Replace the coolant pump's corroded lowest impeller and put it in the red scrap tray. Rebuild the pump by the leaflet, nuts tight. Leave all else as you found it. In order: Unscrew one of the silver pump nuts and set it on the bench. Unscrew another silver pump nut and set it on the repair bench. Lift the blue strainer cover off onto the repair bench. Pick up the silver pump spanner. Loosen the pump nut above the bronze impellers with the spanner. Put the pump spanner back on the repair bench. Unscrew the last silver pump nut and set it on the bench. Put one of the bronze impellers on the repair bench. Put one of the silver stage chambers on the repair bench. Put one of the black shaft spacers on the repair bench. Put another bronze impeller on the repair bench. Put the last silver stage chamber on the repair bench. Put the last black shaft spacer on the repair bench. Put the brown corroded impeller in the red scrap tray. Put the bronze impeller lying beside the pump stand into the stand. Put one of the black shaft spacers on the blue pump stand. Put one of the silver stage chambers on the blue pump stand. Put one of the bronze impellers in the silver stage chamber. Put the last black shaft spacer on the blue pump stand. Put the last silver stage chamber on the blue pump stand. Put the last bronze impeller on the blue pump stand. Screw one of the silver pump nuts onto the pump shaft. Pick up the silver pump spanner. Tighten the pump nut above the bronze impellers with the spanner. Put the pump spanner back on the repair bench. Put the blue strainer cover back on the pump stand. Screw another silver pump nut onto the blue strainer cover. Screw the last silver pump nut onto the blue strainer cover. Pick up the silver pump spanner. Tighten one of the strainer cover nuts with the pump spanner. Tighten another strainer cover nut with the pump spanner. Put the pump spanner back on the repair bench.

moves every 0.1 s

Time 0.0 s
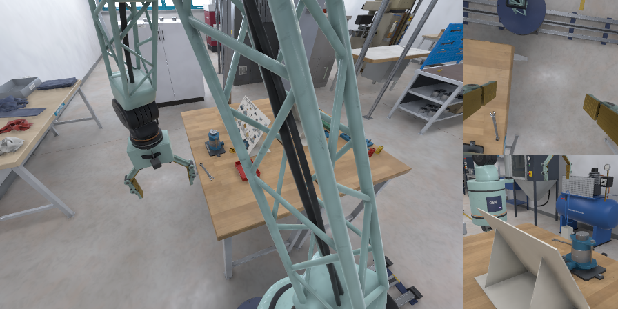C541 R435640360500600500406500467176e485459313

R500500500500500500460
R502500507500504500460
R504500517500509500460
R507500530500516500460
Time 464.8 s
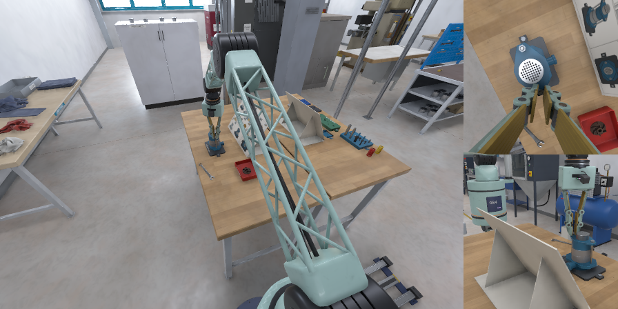C541 R471676499500600499598500481012e501533401

R500501500500509500500
R500501500500519500500
R500501500500529500500
R500501500500537500500
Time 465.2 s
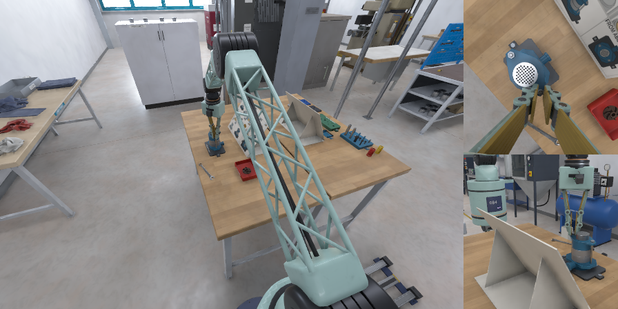C541 R471676499500600499587500450012e501533401

R500501500500539500500
R500501500500539500500
R500501500500540500500
R500501500500540500500
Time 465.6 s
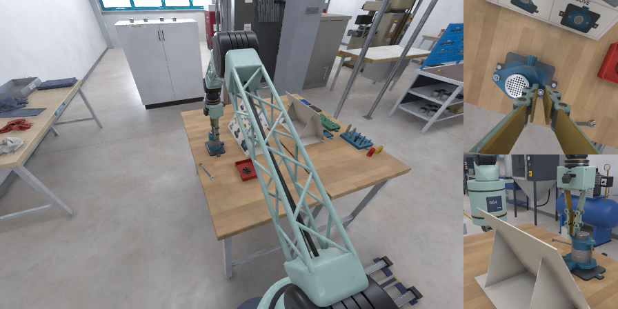C541 R471676499500600501543501410012e501532401

R500501501499540500500
R500501501498540500500
R500501501499540500500
R500501501499540501500
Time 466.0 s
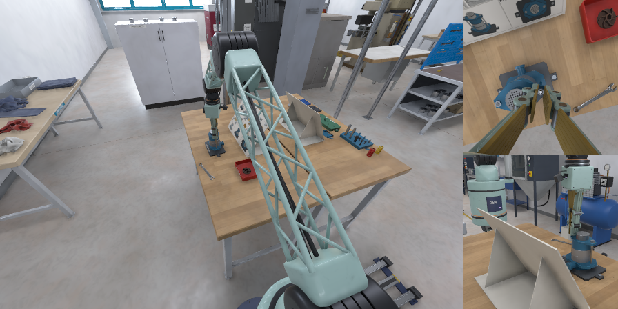C541 R471676499500600500484500401012e501533401

R501501500500539501500
R501501500500539500500
R500501500500540499500
R500501500499540499500
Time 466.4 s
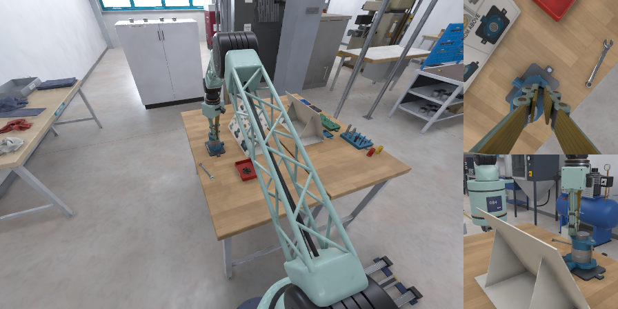C541 R471676499500600500430500429012e501533401

R500501500500539500500
R500501500501538501500
R500501500500538501500
R500500500499539500500
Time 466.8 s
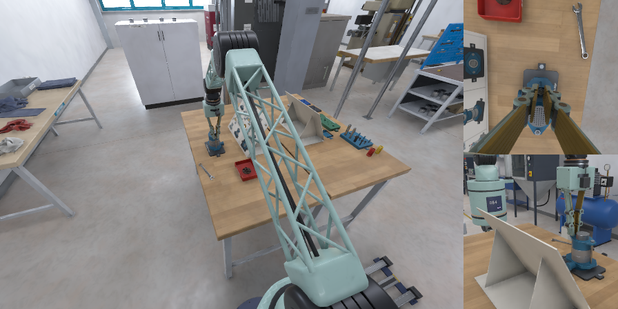C541 R471676499499600500402499480012e501532401

R500500500499539499500
R500500500500539500500
R500500500501539500500
R500500500500539500500
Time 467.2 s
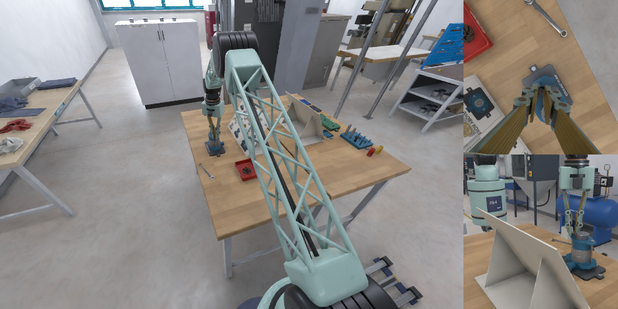C541 R471676499500600501408500540012e501533401

R499500500500539500500
R500500500500538501500
R499500500500538501500
R499500500500539500500
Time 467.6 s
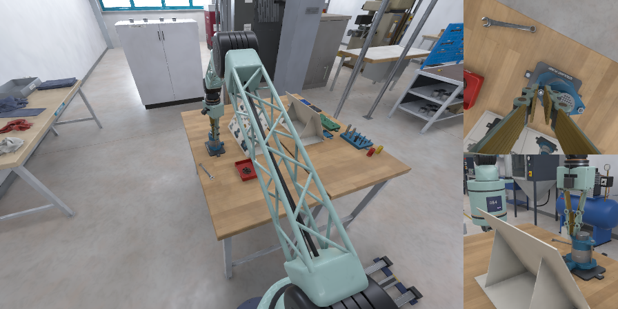C541 R471676499500600501446500584013e501533401

R499500500500539500500
R500501501499540501500
R501501501498540502500
R501501501498540501500
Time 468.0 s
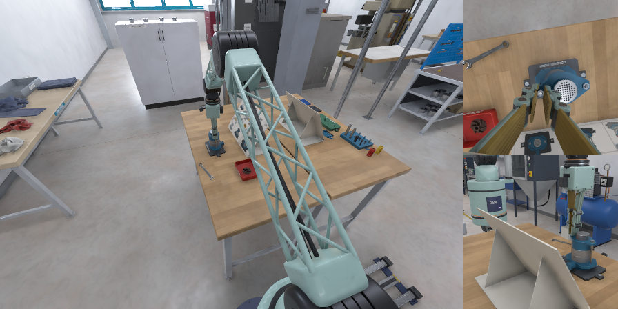C541 R471676499500600501503499600012e501532400

R501501501499540500500
R501501500500540499500
R502501500500536499500
R502501500500527500500
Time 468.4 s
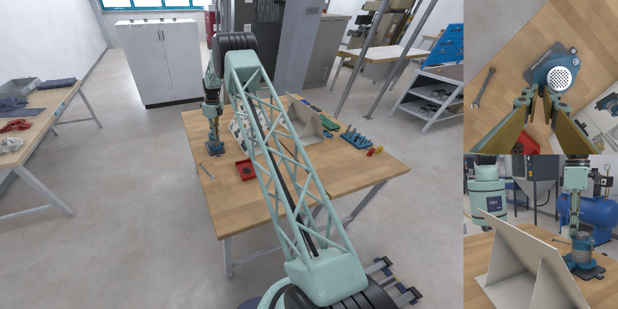C541 R471676499500600500557500582012e501533401

R502501499500517500500
R501501499500508500500
hold
hold
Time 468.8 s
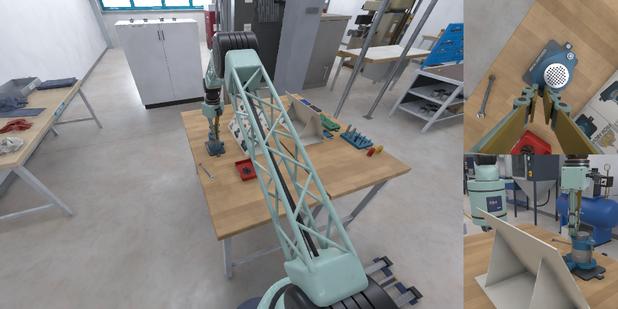C541 R471676499500600500565500576012e501533401

R500500500500500500500
hold
hold
hold
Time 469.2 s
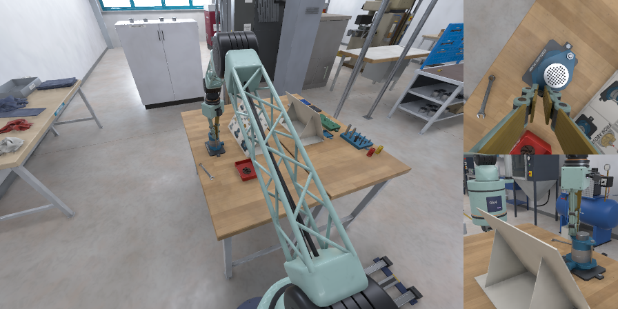C541 R471676499500600500566500576012e501533401

R500500500500500500510
R500500500500500500505
hold
hold
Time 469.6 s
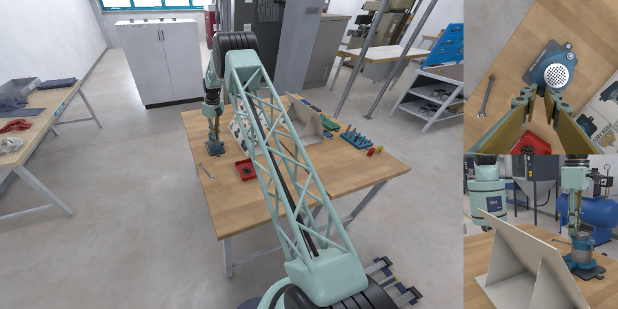C541 R471676499500600500566500575018e501533401

hold
hold
R500498500
R501491500
R501483498
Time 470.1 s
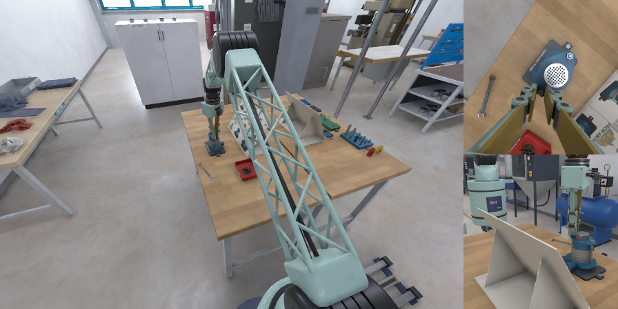C541 R471674499500600500566500576018e501532400

R499481494
R496484488499501499500
R491489476499503499500
R487493464499505500506
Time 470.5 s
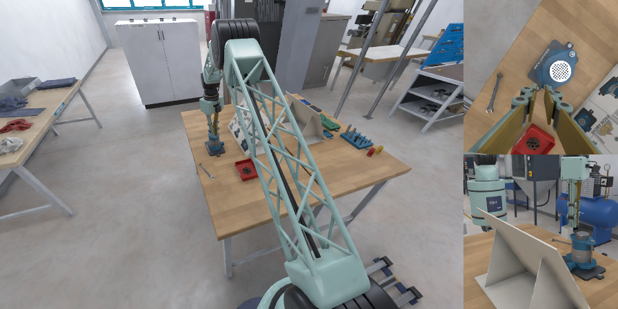C541 R469667493500600500567500574018e500524395

R485497457500506500500
R484501455499506500500
R484507453499506499500
R484512455498506499500
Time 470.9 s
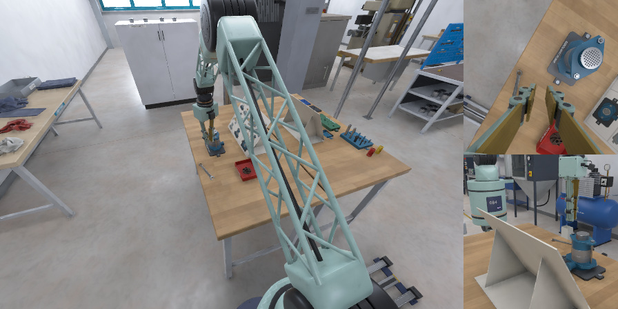C541 R462668474500600502574499567024e495511386

R485521459498506500500
R487529464498505500500
R490537470498504500500
R492542477498503500500
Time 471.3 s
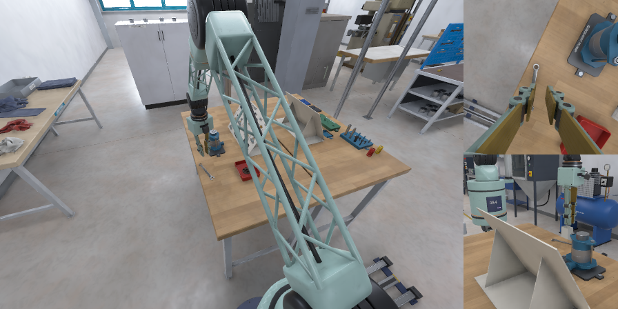C541 R457680458501600501579499561024e489510383

R495543486499502501500
R497541492
R499531496
R500519498500501500500
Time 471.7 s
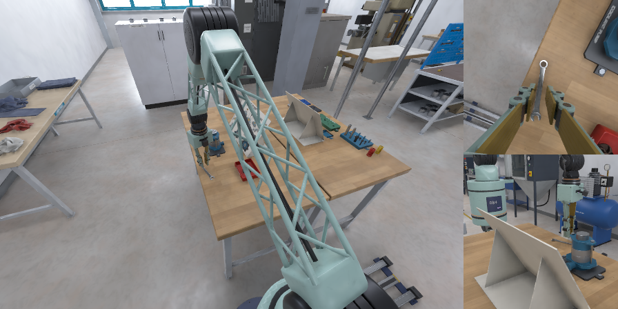C541 R455697453500600500580500560024e485520387

R500507500
R499502500
hold
hold
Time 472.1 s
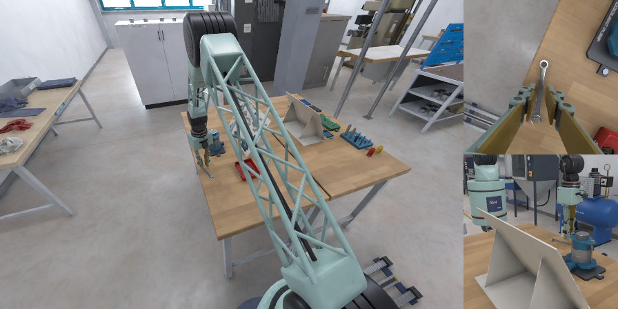C541 R455699453500600500581500559024e484521388

R500507500
R500514499
R499517499
R499514500
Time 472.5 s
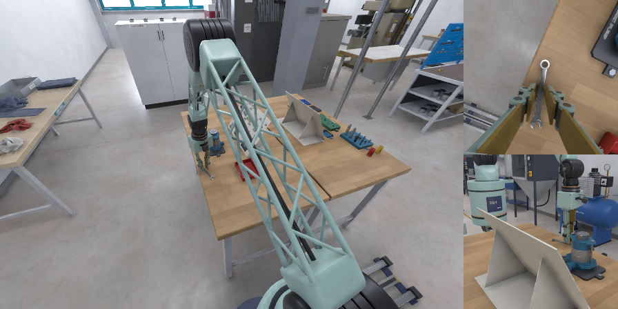C541 R455705453501600500581500559024e483525390

R499511500
R500510500
hold
hold
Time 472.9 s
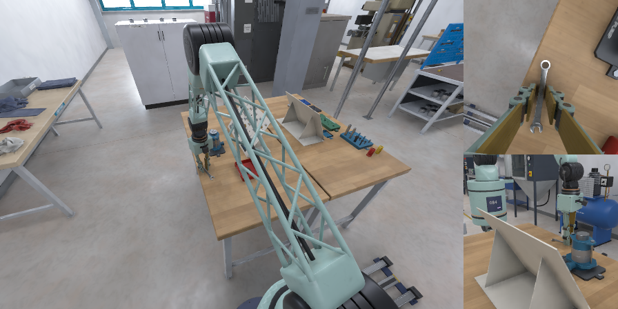C541 R455708453500600500581500559024e483527391

R500503500
hold
R500503500500499500490
R500503500500499500490
R500503500500500500490
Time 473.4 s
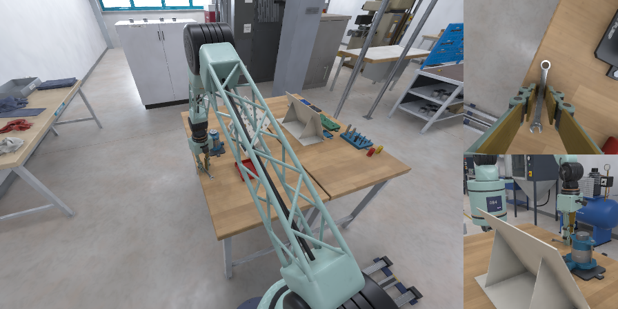C541 R455708453500600500580500560023e483527391

hold
R500502500500500500486
hold
hold
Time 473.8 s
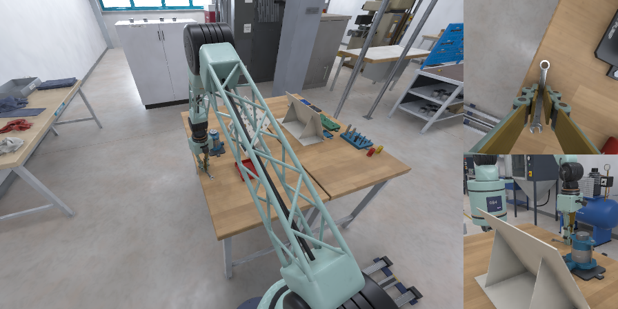C541 R455708453500600500580500560013e483527391

hold
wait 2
R500490500500499500500
R501478501500496500500
R501462502500488500500
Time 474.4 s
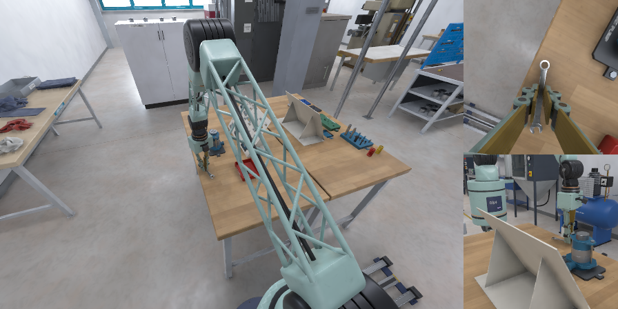C541 R455703453500600501579500562012e484524389

R502455504499479500500
R503456504499470499500
R503463506499464499500
R503472507499462499500
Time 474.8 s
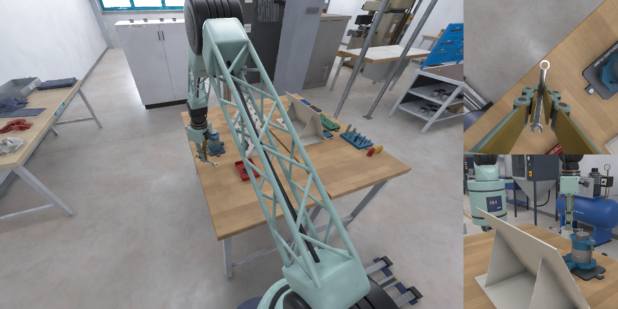C541 R456685455500600501545499589012e488512383

R503478507499462499500
R503482507499462500500
R503485507499462500500
R504488507500462500500
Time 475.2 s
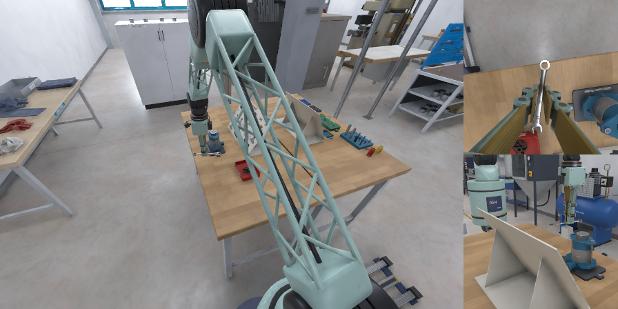C541 R457677458500600500488500599012e490508382

R503489506500462500500
R503490506500463500500
R503492507500463499500
R503493507500462499500
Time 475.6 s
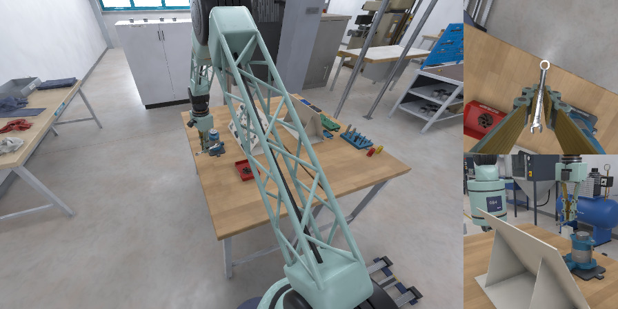C541 R459673461500600500435500576012e492507382

R503493506500462500500
R503494507500462500500
R503495507500462500500
R503496506500462500500
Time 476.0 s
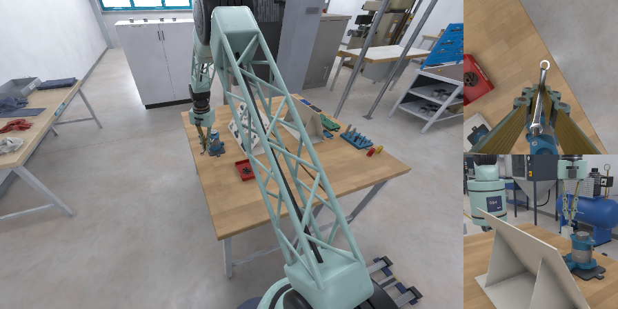C541 R460670464500600500404500527012e493507382

R503496506501463500500
R503496507501463500500
R503497507500462500500
R503498506500462500500
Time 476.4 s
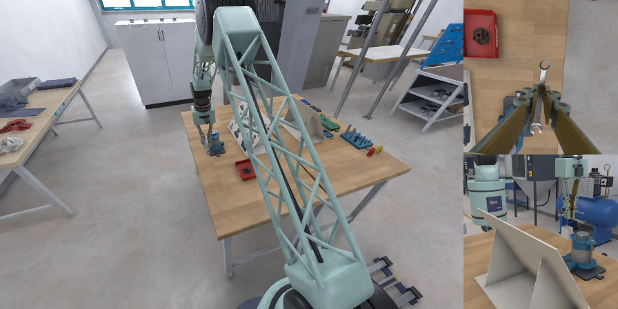C541 R461668467500600500405500469012e494507383

R503499506500462500500
R503498506501462500500
R503499507501462500500
R503499506500462500500
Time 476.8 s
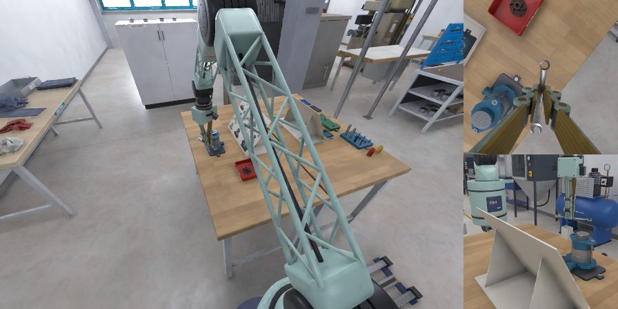C541 R463668470500600500438500421012e495508384

R503500506500462500500
R503500506500461500500
R503500507501461500500
R504500507501461500500
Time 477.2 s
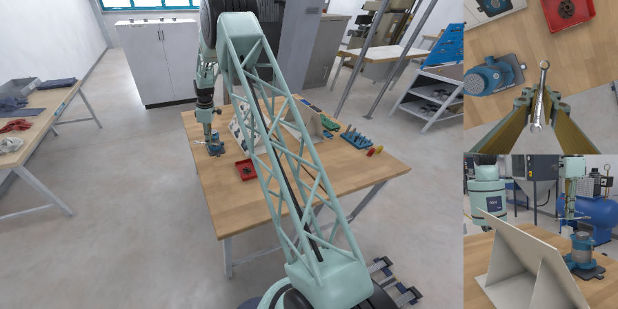C541 R464668472500600500494500400012e496510386

R504500507500461500500
R503500507500460500500
R503501507500460500500
R503502507501460500500
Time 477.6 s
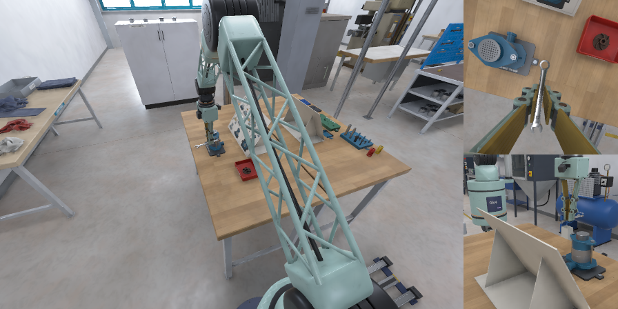C541 R465668475500600499553499415012e497512387

R503503507501460500500
R503504506501461500500
R503505506500463500500
R503507505500469500500
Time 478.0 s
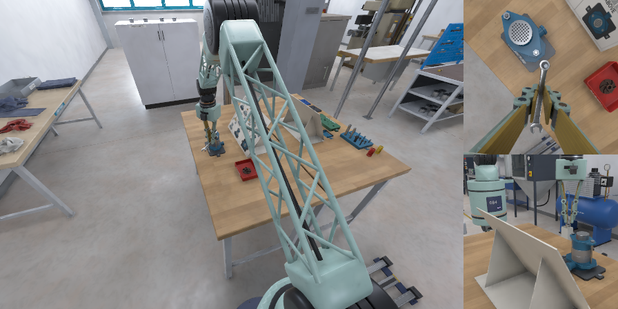C541 R467670478500600500592500460012e498514389

R502508504500480500500
R501506502501489500500
hold
hold
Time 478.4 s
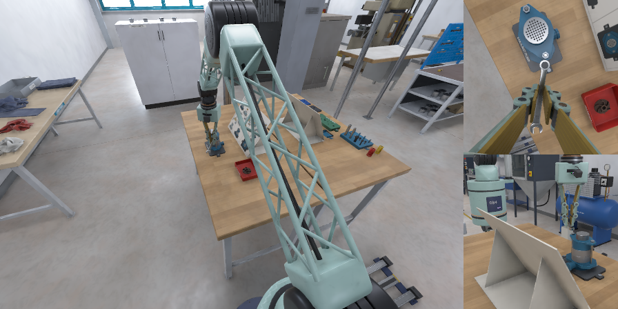C541 R468672479500600500598500480012e498516390

hold
hold
R501501506499499500500
R502502511499498500500
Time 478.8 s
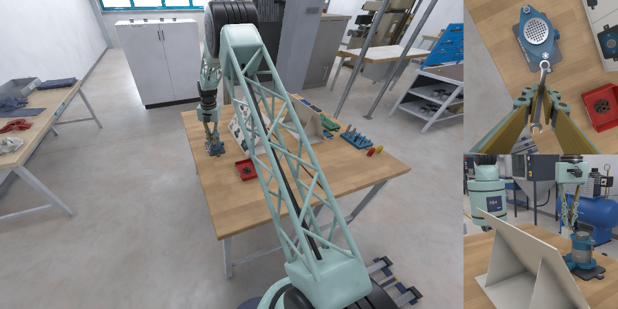C541 R468672480500600500598500480012e498517391

R503503512
R503502510500499501500
R502502506
R501503502
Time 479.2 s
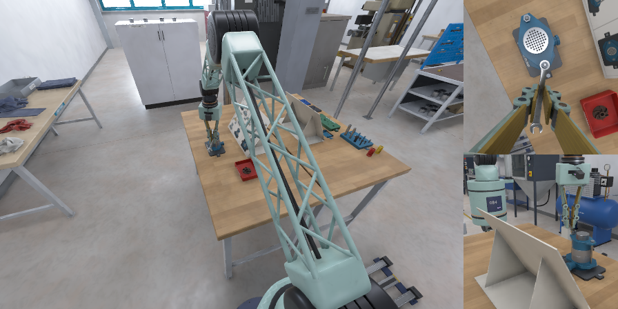C541 R469673484500600499598500482012e499521394

R500503500
R500502500
hold
hold
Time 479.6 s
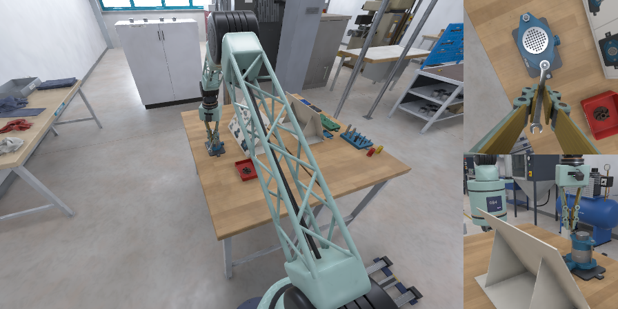C541 R469675484500600500598500482012e499521394

hold
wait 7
R500501500
R500502500
hold
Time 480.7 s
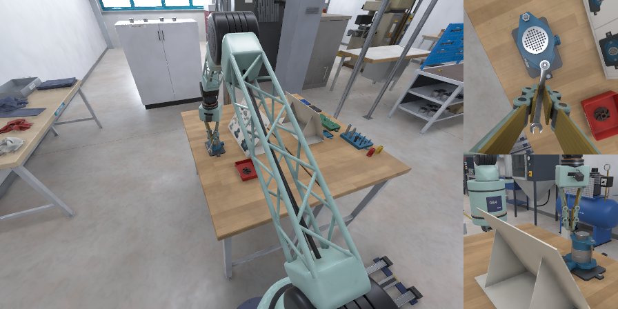C541 R469675484500600500598500482012e499521394

hold
hold
R500501500
R499502500500501500500
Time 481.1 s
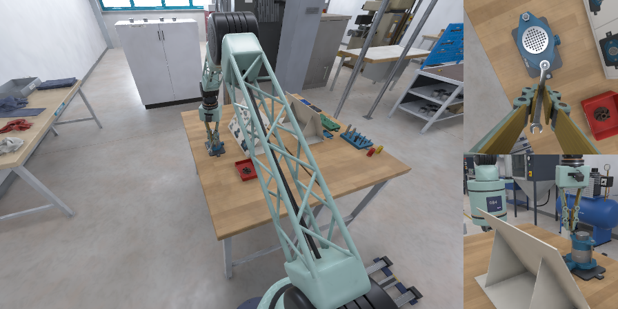C541 R469675485500600499598500482012e499522394

R496502501500507500500
R493501502500513500500
R491500503500516500500
R491500504501517501500
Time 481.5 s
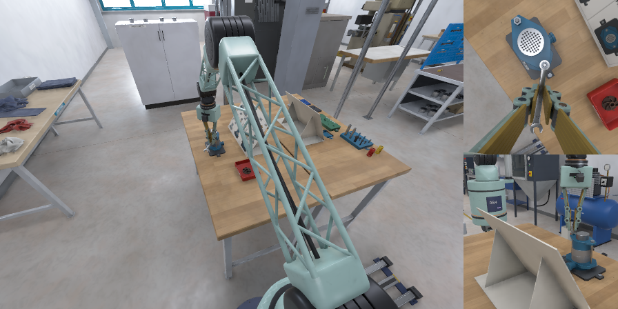C541 R466676485501600499592498461012e497524395

R491500504501516502500
R491500505501516502500
R491500506501517501500
R492500506501517501500
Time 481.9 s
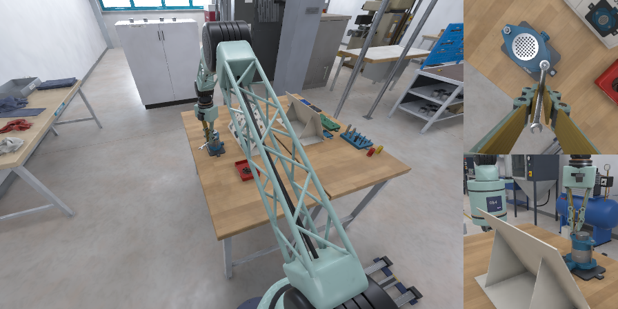C541 R462676487501600498579498438012e495526395

R492500507501516502500
R493500507501516502500
R493500508502517501500
R493500508502517501500
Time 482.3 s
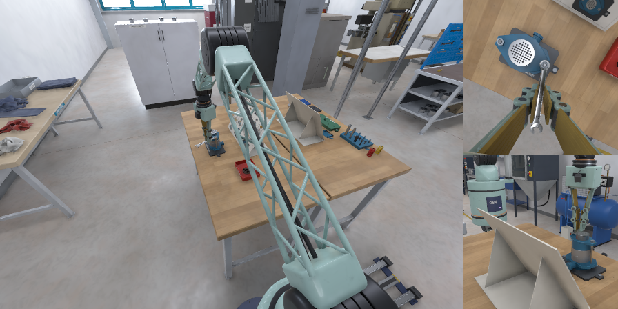C541 R460676490501600498560498420012e493529397

R494500509502516502500
R495500509502516502500
R495500510501517501500
R496500511501517501500
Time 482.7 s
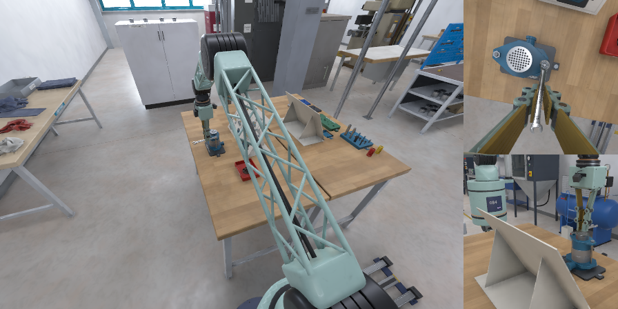C541 R458676494501600498537497407012e492533398

R496500511502517501500
R497500511503517501500
R498500511503517501500
R499500511502517501500
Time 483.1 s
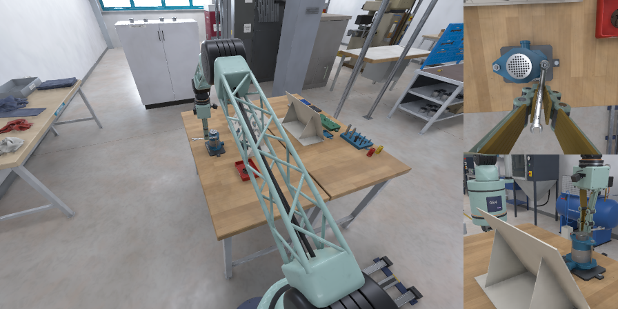C541 R457676497501600498512498401012e492537400

R499500512502517501500
R500500512502516501500
R500500510503513501500
R501500508503510501500
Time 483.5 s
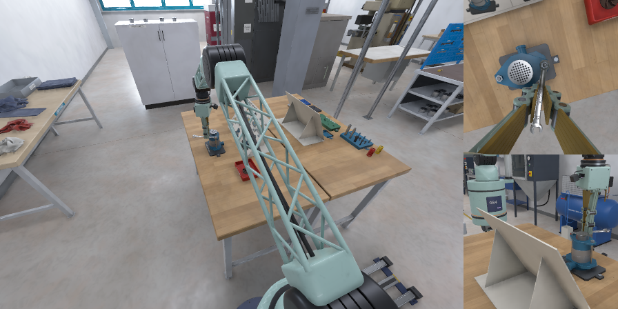C541 R457676501500600498490498401012e492541402

R501500508503509501500
R501500508502509500500
R501500508501508500500
R501500507502508500500
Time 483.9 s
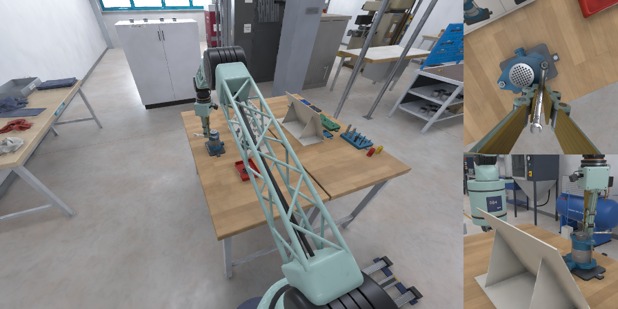C541 R457676503500600498476498403012e493543403

R501500506502505500500
R501500504
hold
hold
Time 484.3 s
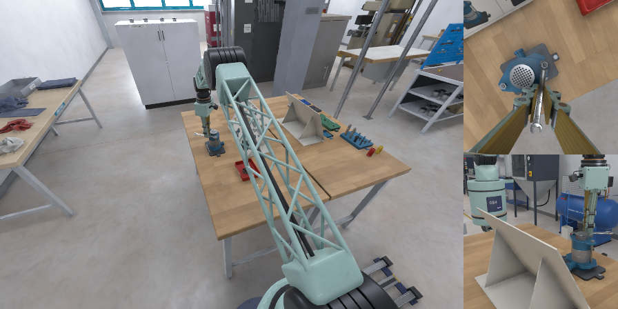C541 R457676503500600499473499404012e493543403

R500500499501495500500
R499500496501492500500
R499500497501493500500
hold
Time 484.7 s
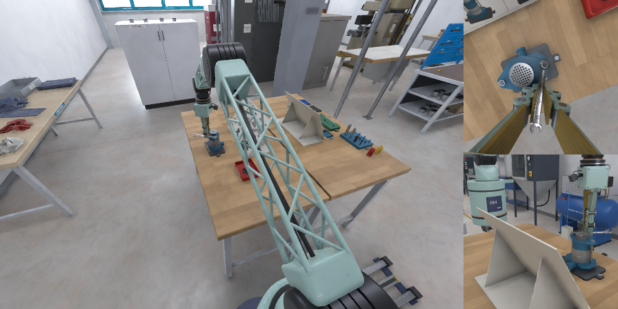C541 R457676502500600500481500402012e493540401

R500498500
R500496500
R500494500
R500493500
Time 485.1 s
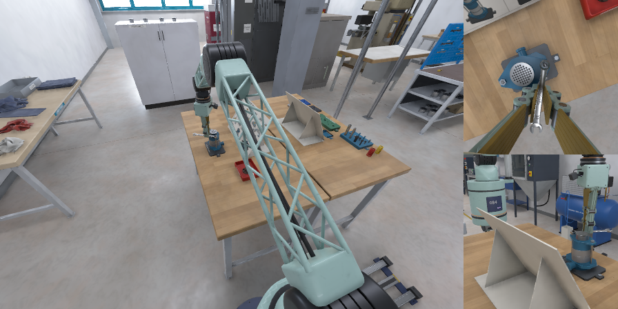C541 R457674502500600500481500402012e493540401

R501491500500501500500
R502488500500503500500
R505488502500510500500
R509491505499519500500
